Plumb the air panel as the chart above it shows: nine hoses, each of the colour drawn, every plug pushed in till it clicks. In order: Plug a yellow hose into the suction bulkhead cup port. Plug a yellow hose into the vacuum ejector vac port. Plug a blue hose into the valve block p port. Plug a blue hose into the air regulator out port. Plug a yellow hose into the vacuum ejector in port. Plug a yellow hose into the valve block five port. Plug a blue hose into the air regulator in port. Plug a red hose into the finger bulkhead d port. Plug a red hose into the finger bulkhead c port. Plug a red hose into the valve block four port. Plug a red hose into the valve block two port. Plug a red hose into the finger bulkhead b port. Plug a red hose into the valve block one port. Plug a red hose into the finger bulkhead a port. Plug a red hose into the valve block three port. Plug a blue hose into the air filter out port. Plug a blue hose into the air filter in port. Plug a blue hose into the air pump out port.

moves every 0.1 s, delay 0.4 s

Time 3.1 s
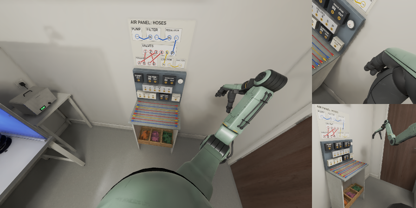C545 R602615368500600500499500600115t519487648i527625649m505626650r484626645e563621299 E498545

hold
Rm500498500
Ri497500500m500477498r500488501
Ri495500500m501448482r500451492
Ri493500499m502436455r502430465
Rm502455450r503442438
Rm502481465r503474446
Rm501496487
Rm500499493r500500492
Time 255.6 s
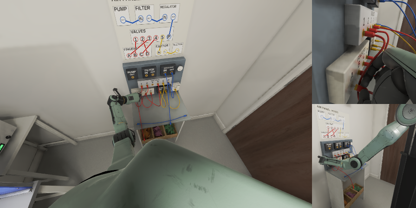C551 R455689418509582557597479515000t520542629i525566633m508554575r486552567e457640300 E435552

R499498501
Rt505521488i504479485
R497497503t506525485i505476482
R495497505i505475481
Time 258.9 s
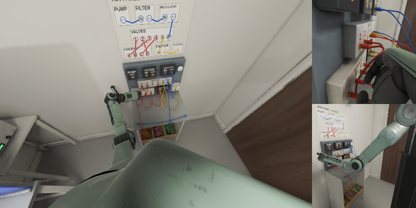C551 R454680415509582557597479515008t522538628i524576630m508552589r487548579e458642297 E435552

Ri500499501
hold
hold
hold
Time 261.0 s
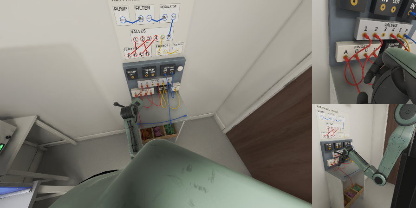C551 R457672373470593522543492590011t522535628i523578630m508552589r487548579e482665256 E435552

R500507465503467485500
R500508465504466484500
R500510466505466484500
R500515468507467484500
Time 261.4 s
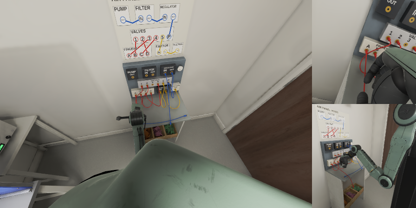C551 R458673355480598509493489599011t522535628i523578630m508552589r487548579e485666246 E435552

R500521472509470484500
R500527477512472485500
R500531482515475487500
R500533486516478488500
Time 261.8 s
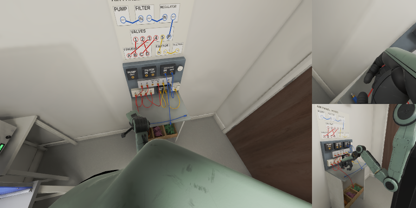C551 R458677340499599513443489581011t522535628i523578630m508552589r487548579e486667236 E435552

R500533489516481490500
R501532492516483491500
R501531493515483491500
R501530493515484492500
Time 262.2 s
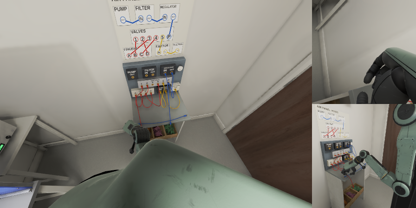C551 R459688332512593535413493550011t522535628i523578630m508552589r487548579e488665218 E435552

R501528494514486493500
R502526495513487493500
R502525495512487493500
R501521496510489494500
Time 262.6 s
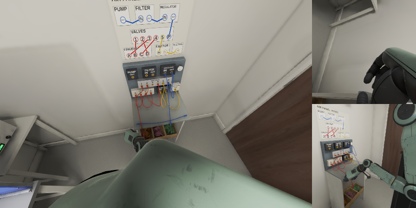C551 R459702329512580559403498523011t522535628i523578630m508552589r487548579e488662206 E435552

R500511498506494497500
hold
hold
R500500500
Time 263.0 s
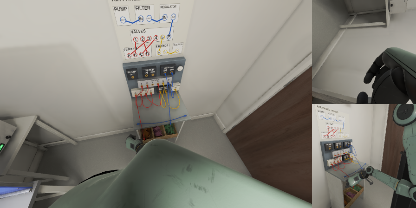C551 R459713328507566574400505504011t522535628i523578630m508552589r487548579e486660201 E435552

hold
hold
R499501500
hold
R500501500
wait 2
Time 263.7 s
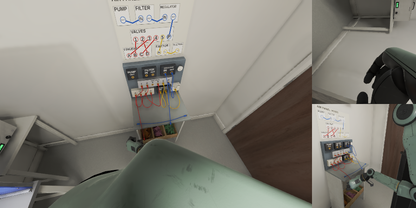C551 R459714327505564577400507501011t522535628i523578630m508552589r487548579e486660201 E435552

R515508508498500500500
R530517517497500499500
R535520521496500499500
R532519519496500499500
R520511511
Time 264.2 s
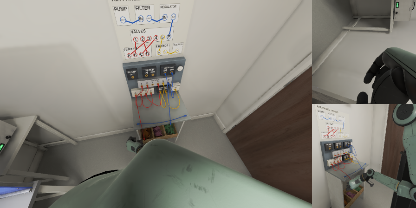C551 R459715328505564577400507501011t522535628i523578630m508552589r487548579e485661203 E435552

R507503503
R501500499
hold
R499501500
